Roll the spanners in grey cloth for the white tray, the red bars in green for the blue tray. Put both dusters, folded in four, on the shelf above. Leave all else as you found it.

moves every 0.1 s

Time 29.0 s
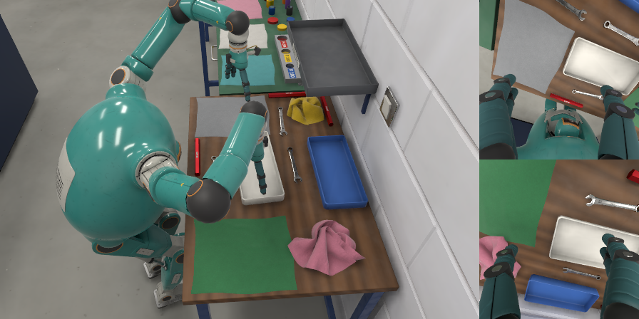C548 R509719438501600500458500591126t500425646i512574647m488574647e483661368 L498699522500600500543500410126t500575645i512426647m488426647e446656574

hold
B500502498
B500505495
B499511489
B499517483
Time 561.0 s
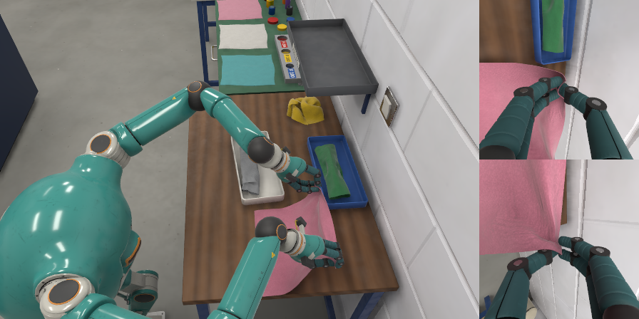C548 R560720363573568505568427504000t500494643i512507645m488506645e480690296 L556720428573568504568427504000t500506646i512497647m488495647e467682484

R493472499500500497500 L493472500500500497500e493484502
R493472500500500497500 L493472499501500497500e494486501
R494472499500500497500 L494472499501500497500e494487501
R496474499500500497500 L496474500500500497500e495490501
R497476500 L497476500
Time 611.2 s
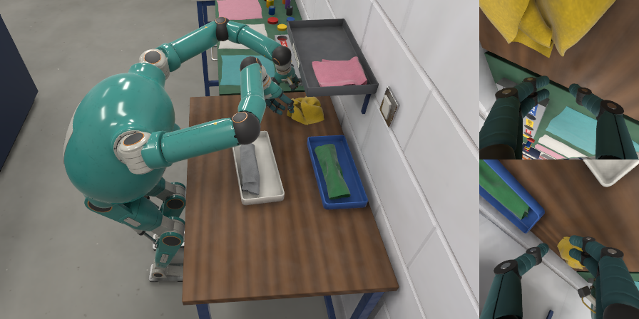C548 R542728523557582503433544560031t500475646i512524647m488523647e502681446 L549749583518592535410530469030t500524646i512477647m488477647e480694609

Re499498500 L500500500e501520502
L500500500500500500500e501518501
L501497500e500508500
Le500504500
hold
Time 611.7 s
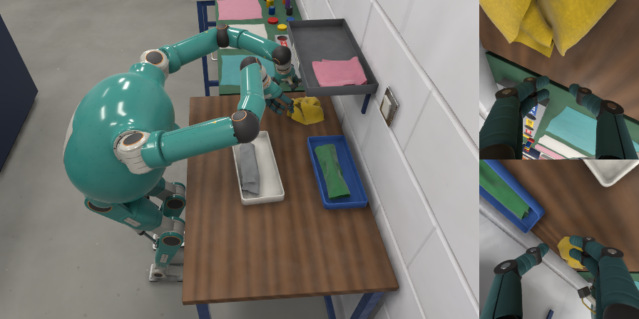C548 R542728523557582503434544560031t500475646i512524647m488523647e502680446 L549749583518592535410530469030t500524646i512477647m488477647e481701609

hold
hold
L505501500500501501500
L511502500500502502500
L514503499500503502500
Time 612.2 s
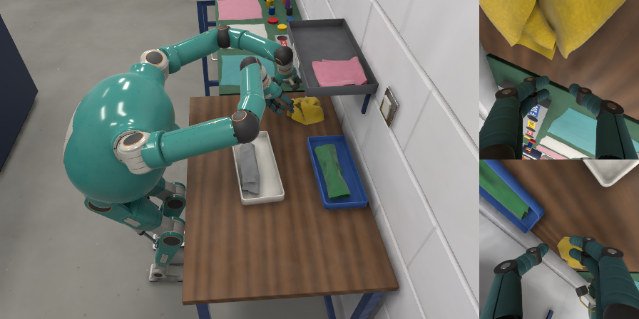C548 R542728523557582503433544560031t500475646i512524647m488523647e502680446 L551749583517592535409528470030t500524646i512477647m488477647e482701607

L515503499500503502500
L515503499500503502500
L516503499500503502500
L515502499501503503500
L514502498500503503500
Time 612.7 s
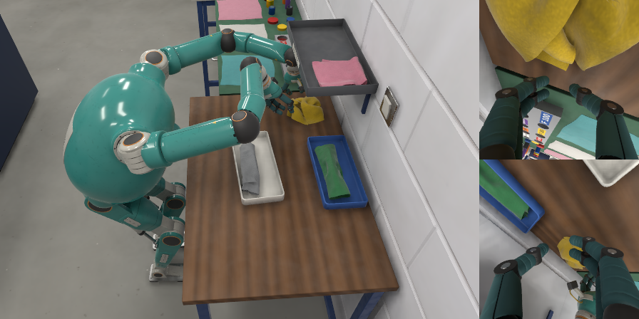C548 R542728523557582503433544560031t500475646i512524647m488523647e502680446 L559751582514593534406524475030t500524646i512477647m488477647e487702600

L512502497499502503500
L510503496498502503500
L508502495496501504500
L507502494495501504500
L506501494496501504500
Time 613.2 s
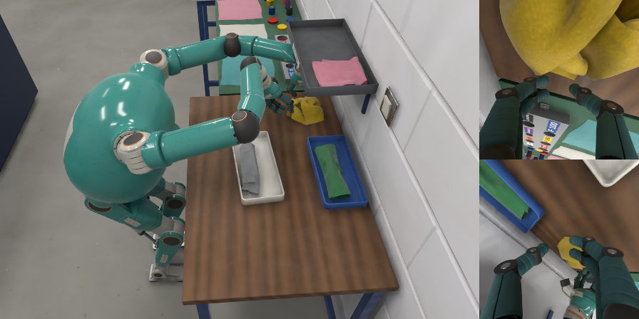C548 R542728523557582503433544560031t500475646i512524647m488523647e502680446 L564752580509595530404516477030t500524646i512477647m488477647e491702592

L505502494497501504500
L503501496498500502500
hold
hold
hold
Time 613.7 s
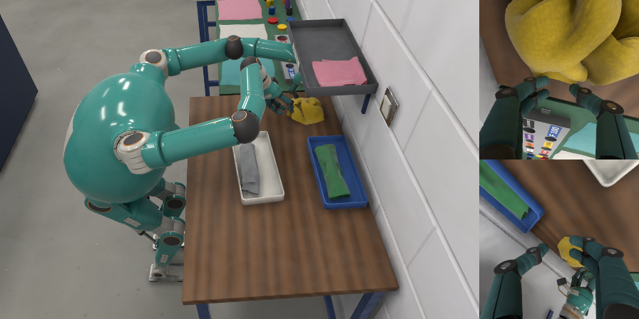C548 R542728523557582503433544560031t500475646i512524647m488523647e502680446 L565753578505597526403512477030t500524646i512477647m488477647e492702588

hold
L501502499498500502500
L502504498497501503500
L502505498497501503500
L501505498498500502500
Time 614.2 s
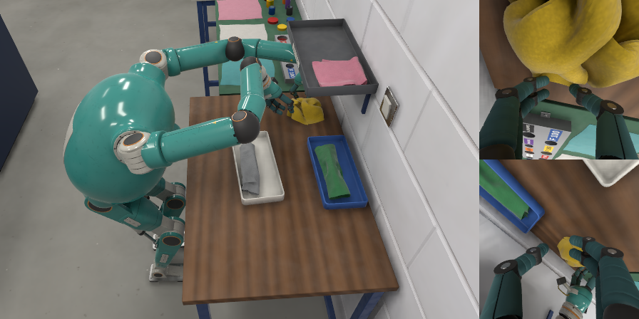C548 R542728523557582503433544560031t500475646i512524647m488523647e502680446 L566754577502597522403508477030t500524646i512477647m488477647e493703586

L501504499
L501504500
hold
Lt500499500
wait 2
Lt500498500i500502500m500502500
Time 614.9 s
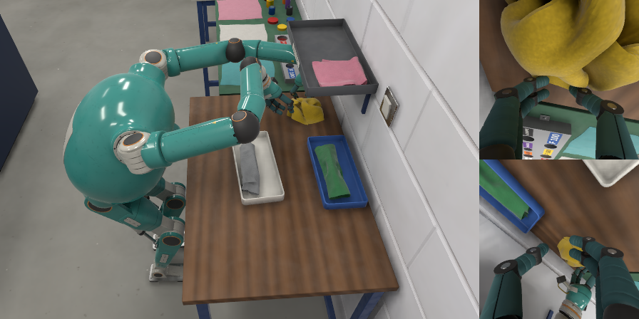C548 R542728522557582503433544560031t500475646i512524647m488523647e502680446 L566755577501598522403506477030t500524645i512477647m488477647e494703585

L502503501t500494499i500505499m500505499
L503503501t500490497i500508498m500508498
Lt500489497i500509498m500509498
L502502501i500508498m500507498
L502501501t500495499i500506499m500505499
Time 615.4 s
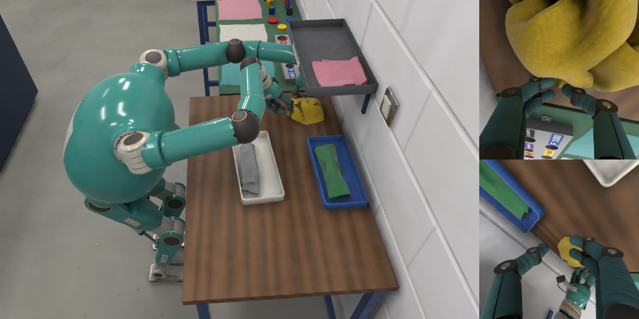C548 R542728523557582503433544560031t500475646i512524647m488523647e502680446 L567756577502598522403507477008t500512642i512487644m488487644e494703583

L502501501t500496499i500505499m500504499
L502500500m500504500
L502500500t500497500i500503500
L502500501t500497500i500503500m500503500
L502500501i500503500
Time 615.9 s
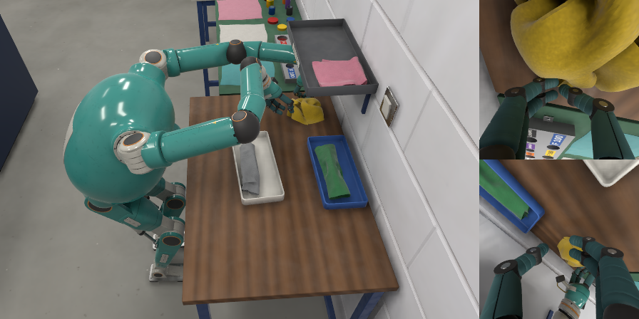C548 R542728523557582503433544560031t500475646i512524647m488523647e502680446 L568756578502598522403507477000t500508642i512491644m488491644e494703581

L502500500t500497499i500503500m500503499
L502500500i500503500m500503500
Lt500497500
Lm500502500
Li500503500
Lt500499500i500502500
Lm500500501
hold
Lm500501500
Lt500498500i500503500
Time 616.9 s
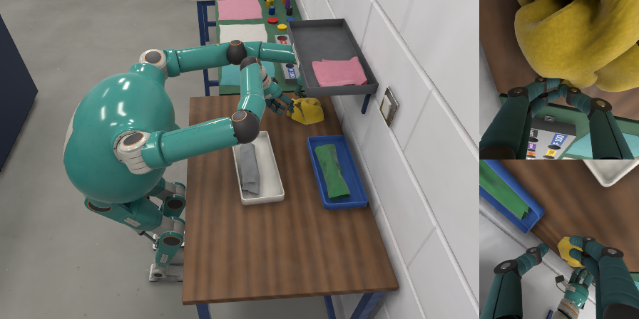C548 R542728522557582503433544560031t500475646i512524647m488523647e502680446 L569755578502598522403507477000t500507643i512493645m488495645e495703580

hold
hold
Lt500497499i500503499m500502500
hold
hold
Li500504499
Lt500496499
hold
hold
Lm500502499
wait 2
L497500500500500499500
L494497500501500497500
L493496500501500496500i500505498
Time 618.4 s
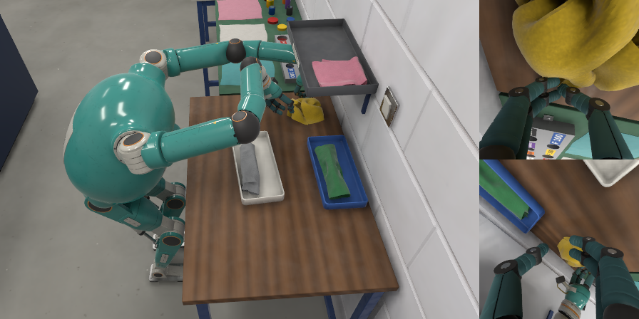C548 R542728523557582503433544560031t500475646i512524647m488523647e502680446 L568755578504597522403509477000t500506644i512493646m488496645e494703585

L492494500500500496500t500496498
L490495499500500496500
L488495499500500495500
L486495499500500495500
L485494499500500495500
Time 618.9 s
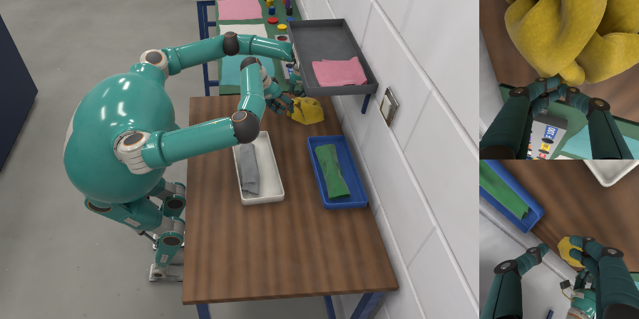C548 R542728523557582504433544560031t500475646i512524647m488523647e502680446 L563752577512597523404517477000t500506644i512493646m488496645e488702597

L485495498500500495500
L486495498500500494500
L486495499500500495500
L485494499500500495500
L484493498500500496500
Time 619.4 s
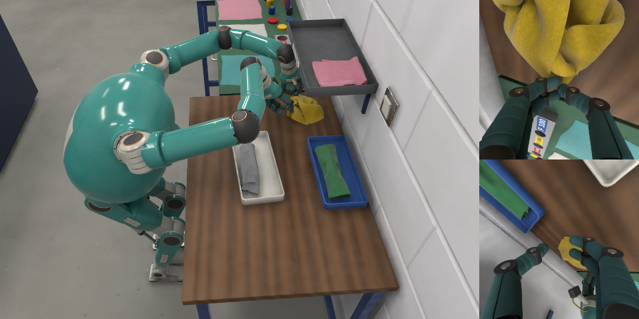C548 R542728523557582504433544560031t500475646i512524647m488523647e502680446 L555749577522595523406527477000t500506644i512493646m488496645e482702608

L484493498500500496500
L485493498500500496500
L485492498500500496500
L484492498500500496500
L484492498500500496500
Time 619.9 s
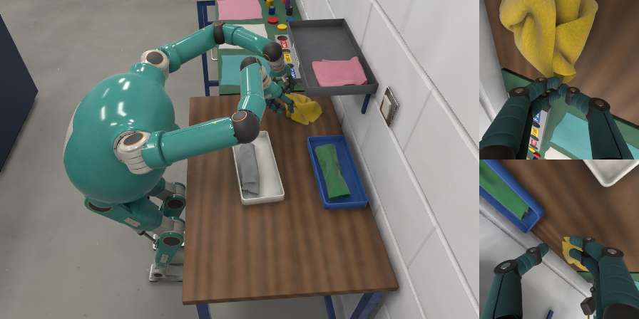C548 R542728523557582504433544560031t500475646i512524647m488523647e502680446 L546745575531592523409536478000t500506644i512493646m488496645e476700614

L484493498500500496500
L485493498500500496500
L487493498501500497500
L488494498501500497500
L493496499
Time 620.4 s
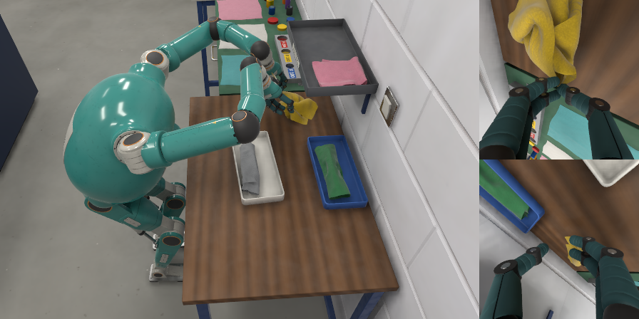C548 R542728523557582503433544560031t500475646i512524647m488523647e502680446 L539741574537590524412543478000t500506644i512493646m488496645e471698619

hold
hold
hold
hold
hold
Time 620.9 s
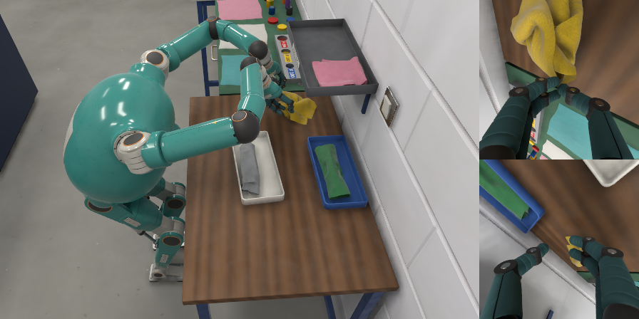C548 R542728523557582503433544560031t500475646i512524647m488523647e502680446 L538740574538589524412543478000t500506644i512493646m488496645e471698619

R496498496501498500500 L497494498500501499500
R492496491501495500500 L493487497500502497500
R489495486502493501500 L489482496500503496500
R487495485503493501500 L487480496501504496500
R487494484503492501500 L487479496501504496500
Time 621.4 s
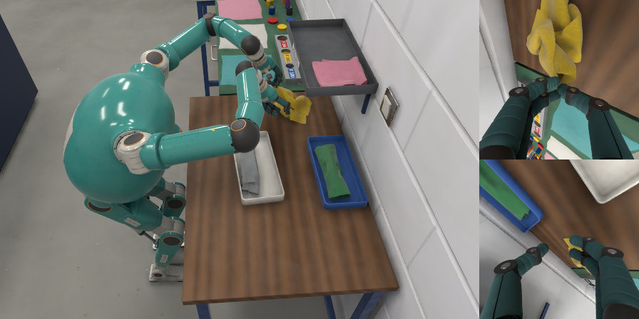C548 R538726518556582511428542556031t500475646i512524647m488523647e502680437 L534733573543587523414548482000t500506644i512493646m488496645e468695621

R487494484502492501500 L488479496501504495500
R487493484502492501500 L488479495501504495500
R487494485502492501500 L487479496501504496500
R487494485503492501500 L488479496501504496500
R487494484503492501500t500501500i500499500 L488479496501504495500
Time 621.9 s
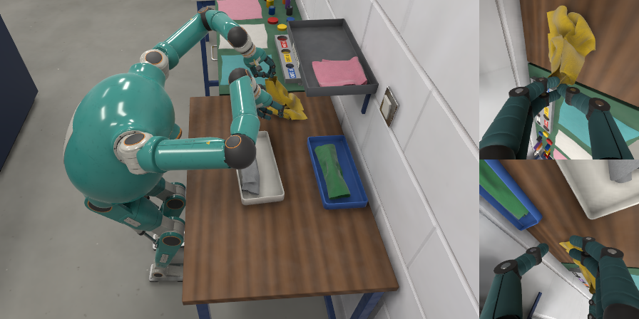C548 R530722509552582525419538545031t500475646i512524647m488523647e499680422 L527721570553582520418556490000t500506644i512493646m488496645e464690623

R487493484503492500500 L489479495501504495500
R487493486503492501500 L489477495501504495500
R489494489504493502500 L490477495501505495500
R491494491505494502500t500501500i500499500m500499500 L491477495501505495500
R493495494507495502500 L491476494502505495500
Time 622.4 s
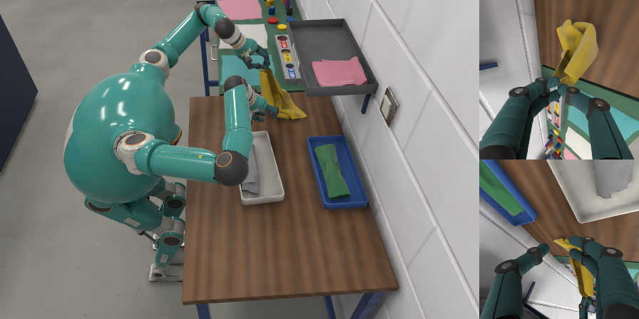C548 R524719503547580536414534537030t500476645i512523647m488523647e494681408 L522709567562576517423563497000t500506644i512493646m488496645e461685625

R494496496509496502500 L492475494502505494500
R494497496509497502500 L493475494502506493500
R494497496509497502500 L493475494503506494500
R495497497509496503500 L493475493503506494500
R495496497509496503500t500501500i500499500m500499500 L494475492502505494500
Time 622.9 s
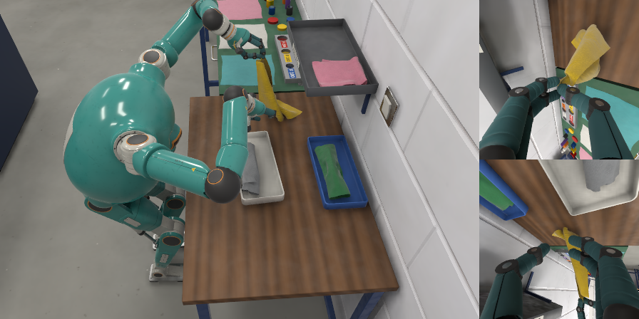C548 R521716501541574554410524535028t500477645i512522647m488522647e489685397 L518694563573567513432573509000t500506644i512493646m488496645e459681624

R494496497509497502500 L494475493502505493500
R494496497509497502500 L494475494503506493500
R494496498509496503500 L494475494503506494500
R496496499509496502500t500501500m500499500 L495474494502505494500
R496497500509496502500t500501500 L496474494502505494500
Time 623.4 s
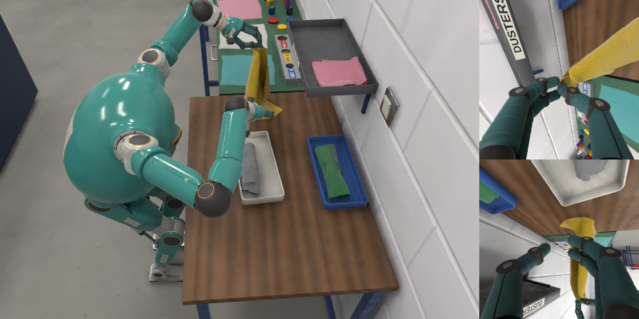C548 R518714500534565568407515533026t500478645i512521647m488521647e483689389 L515680560582557508443580519000t500506644i512493646m488496645e458677623

R495498501509497503500t500500501 L497475494503505493500e496491498
R496498501508497502500t500499500e492504491 L497476494503504494500
R496497502507497501500t500499500i500499500 L497477494503503494500
R497497503507497501500t500500499 L498478494504502494500
R497499504506497501500t500501500 L499479495504502494500
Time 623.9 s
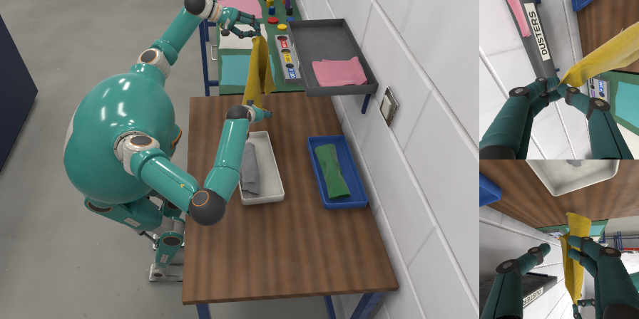C548 R516712502528556578405508529026t500478645i512521646m488521647e479691385 L514667557588547506453584528000t500506644i512493646m488496645e458672621

R498498504506497501500 L500479495504502495500e501490494
R498498505506497501500 L500478495504502494500e497487495
R498498505507498501500 L500478495504501494500e498488495
R497498505507498501500 L500479495504501494500e501491494
R497498505506497501500 L500479495504502495500e502492493
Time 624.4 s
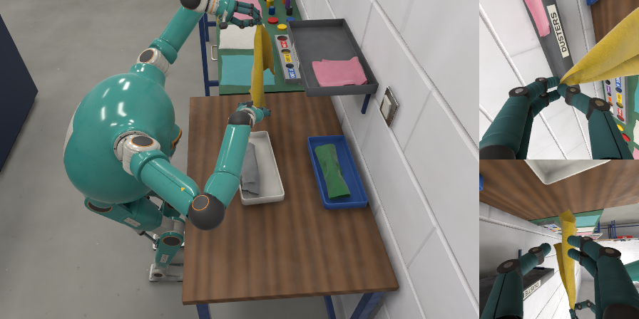C548 R514711504524547585403503526025t500479646i512521646m488521647e479694384 L514656554592538506462586535000t500506644i512493646m488496645e458667618

R498498506506497501500 L500479495504502495500
R498499506506498501500 L500481495504502495500
R499499504505498501500 L500484496503501496500
R499499502 L500491498
L500497500501500499500
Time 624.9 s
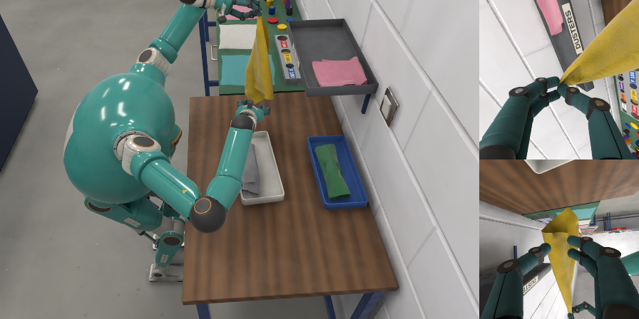C548 R513710506520540589402500522025t500479646i512521646m488521647e479697384 L514647552595531506469586541000t500506644i512493646m488496645e460663615

hold
L500500500
hold
hold
hold
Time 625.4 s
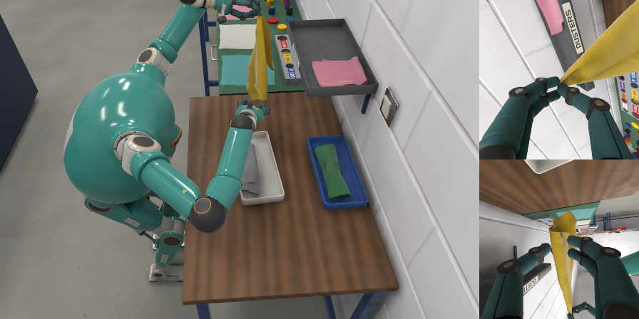C548 R513710507520540589402500522025t500479646i512521646m488521647e479697384 L514647552595531506470586541000t500506644i512493646m488496645e460663615

hold
hold
hold
hold
hold
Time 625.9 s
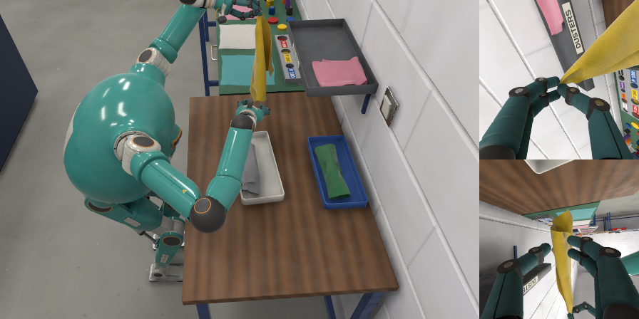C548 R513710507520540589402500522025t500479646i512521646m488521647e479697384 L514647552595531506470586541000t500506644i512493646m488496645e460663615

hold
hold
hold
hold
hold
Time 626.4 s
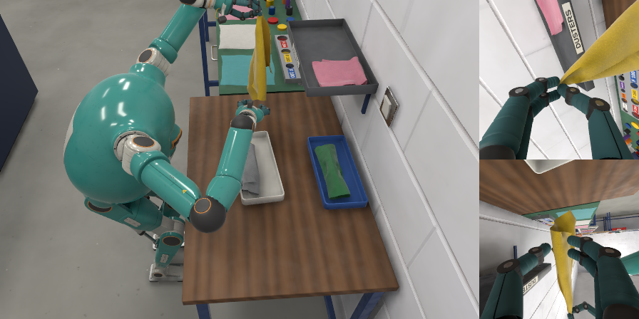C548 R513710507520540589402500522025t500479646i512521646m488521647e479697384 L514647552595531506470586541000t500506644i512493646m488496645e460663615

hold
hold
hold
hold
hold
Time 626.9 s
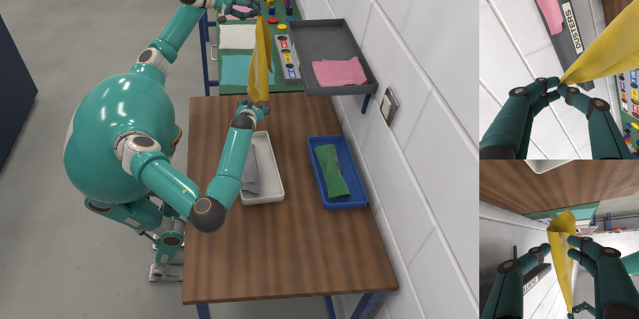C548 R513710507520540589402500522025t500479646i512521646m488521647e479697384 L514647552595531506470586541000t500506644i512493646m488496645e460663615

hold
hold
hold
hold
hold
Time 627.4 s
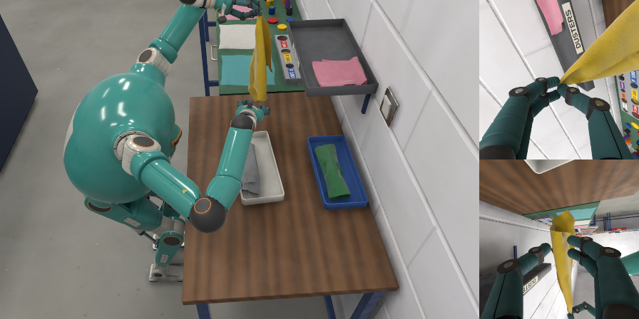C548 R513710507520540589402500522025t500479646i512521646m488521647e479697384 L514647552595531506470586541000t500506644i512493646m488496645e460663615

hold
hold
hold
hold
hold
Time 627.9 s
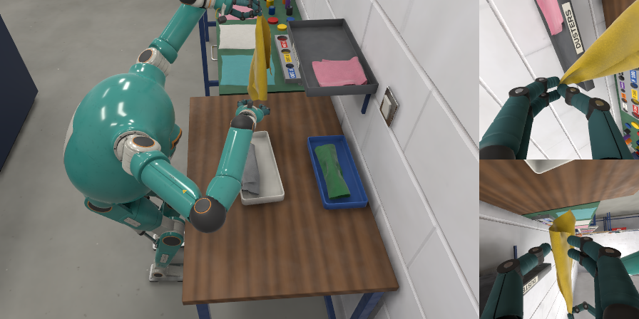C548 R513710507520540589402500522025t500479646i512521646m488521647e479697384 L514647552595531506470586541000t500506644i512493646m488496645e460663615

hold
hold
hold
hold
hold
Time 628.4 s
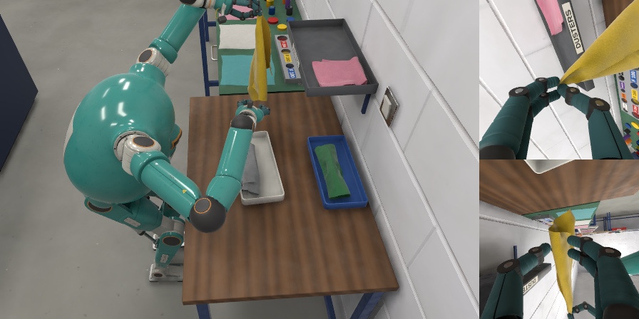C548 R513710507520540589402500522025t500479646i512521646m488521647e479697384 L514647552595531506470586541000t500506644i512493646m488496645e460663615

hold
hold
hold
hold
hold
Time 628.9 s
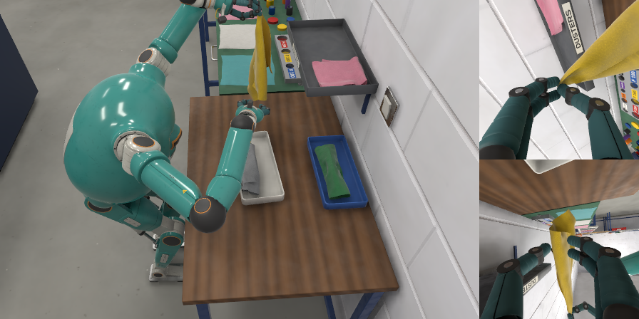C548 R513710507520540589402500522025t500479646i512521646m488521647e479697384 L514647552595531506470586541000t500506644i512493646m488496645e460663615

hold
hold
hold
hold
hold
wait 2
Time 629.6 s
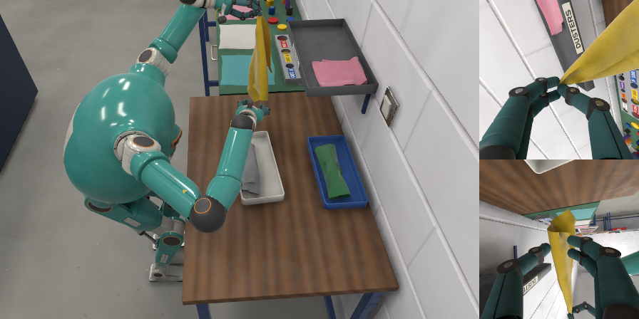C548 R513710507520540589402500522025t500479646i512521646m488521647e479697384 L514647552595531506470586541000t500506644i512493646m488496645e460663615

R501496504500500499500t500501500 L499500500500502500500
R502493508500500498500m500499500 L498500500500504500500
R502491510499500498500 L497500501500505500500
R502490510499500497500 L497500501500506500500
R502490510500500497500 L497500501500506500500
